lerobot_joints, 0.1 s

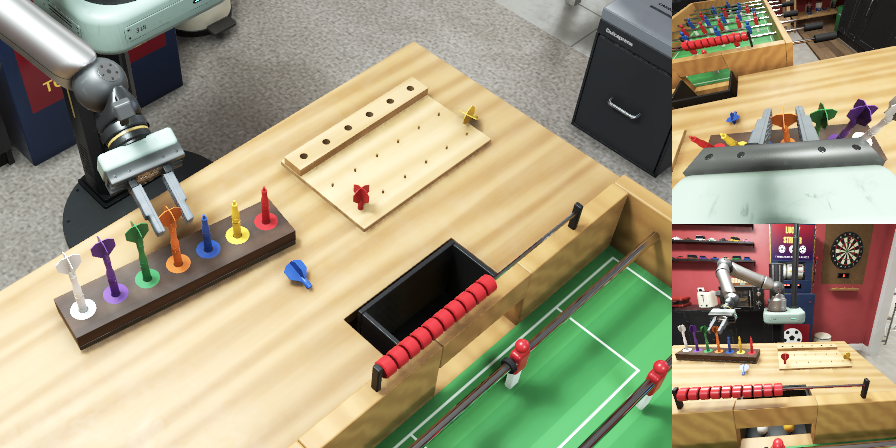R joints 84 65 66 118 12 -30 -71, 603 -286 135, 88 -15 -44, -17 -99 0, 33. Torso joints 517. Base. Camera 1377 -716 1130, -47 45 -76, 68 73 1
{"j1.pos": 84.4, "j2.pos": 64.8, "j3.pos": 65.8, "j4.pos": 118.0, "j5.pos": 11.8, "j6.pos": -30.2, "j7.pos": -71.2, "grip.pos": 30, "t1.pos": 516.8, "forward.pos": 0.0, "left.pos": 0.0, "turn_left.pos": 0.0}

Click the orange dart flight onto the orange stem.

{"j1.pos": 84.0, "j2.pos": 63.5, "j3.pos": 65.2, "j4.pos": 117.8, "j5.pos": 13.4, "j6.pos": -29.1, "j7.pos": -70.9, "grip.pos": 21, "t1.pos": 515.9, "forward.pos": 0.0, "left.pos": -0.2, "turn_left.pos": 0.0}
